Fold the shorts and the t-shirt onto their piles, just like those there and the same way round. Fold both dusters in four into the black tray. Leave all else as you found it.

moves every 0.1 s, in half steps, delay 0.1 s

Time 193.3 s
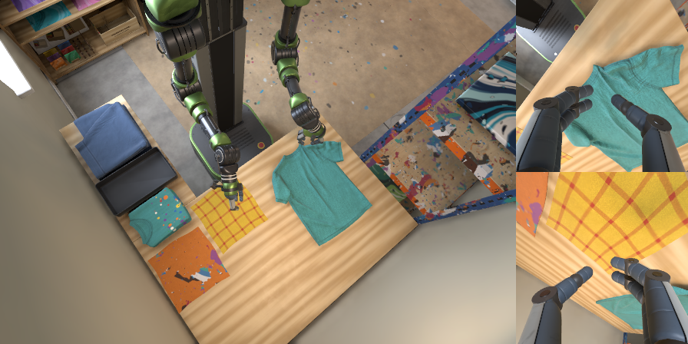C572 R498824317523591464515533593025t500478645i512521647m488521647e444785428 L575824387500600500597500477026t500522646i512479647m488479647e544787475

hold
B501503497
B504510488
B508521474
B513533459
B517544447
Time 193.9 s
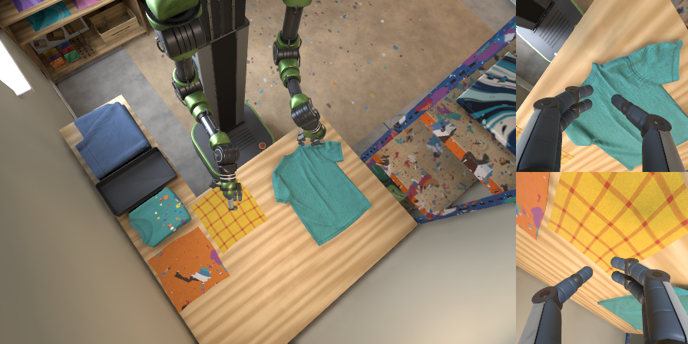C572 R496824317522590464518533593025t500478645i512521647m488521647e447785430 L575823385500600500596500474026t500522646i512479647m488479647e548787474

B521552437
B524558429
B526561423
B527563421
B527562421
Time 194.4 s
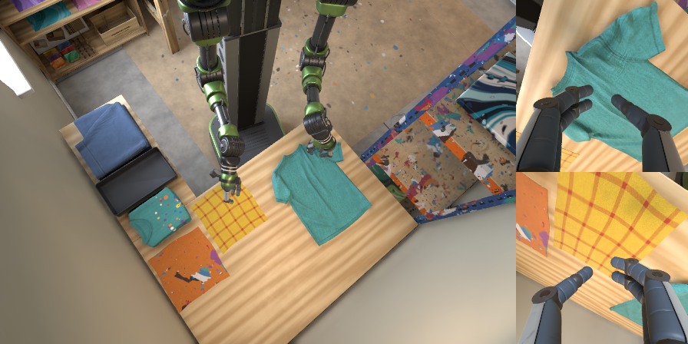C572 R493824324513590459538533586025t500478645i512521647m488521647e470785445 L586824372499600499588500453026t500522646i512479647m488479647e578787464

B526560425
B524555431
B520548439
B516540449
B511530462
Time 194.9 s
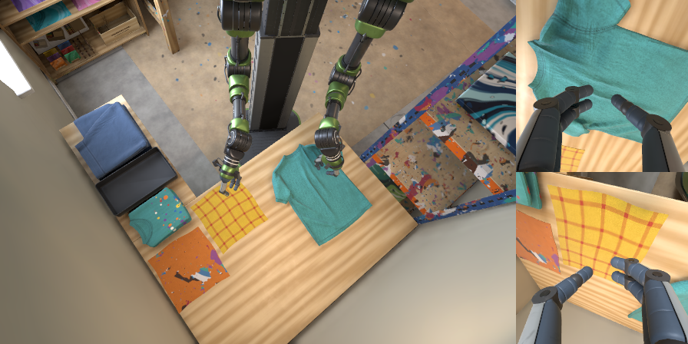C572 R490824331502591458559533574025t500478645i512521647m488521647e498785454 L592824354499600500573500432026t500522646i512479647m488479647e608787445

B507519477
hold
hold
hold
hold
